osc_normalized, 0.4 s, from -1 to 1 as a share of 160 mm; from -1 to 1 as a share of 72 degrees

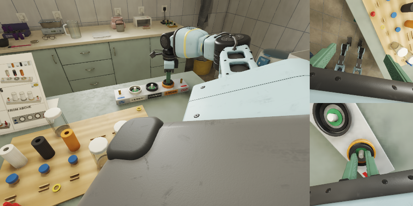R 307 -775 68, -1 0 -100, 28 -96 0, 19. L 431 -34 318, 0 0 -100, 0 -100 0, 110. Base. Head -70 40. Camera 130 -80 501, 26 -72 -64, -94 -34 0

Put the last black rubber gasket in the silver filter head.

[0.001, -0.001, -0.080, 0.000, 0.000, 0.000, 0.55, 0.000, 0.000, 0.000, 0.000, 0.000, 0.000, -1.00, 0.000, 0.000, 0.000, 0.000, 0.000]
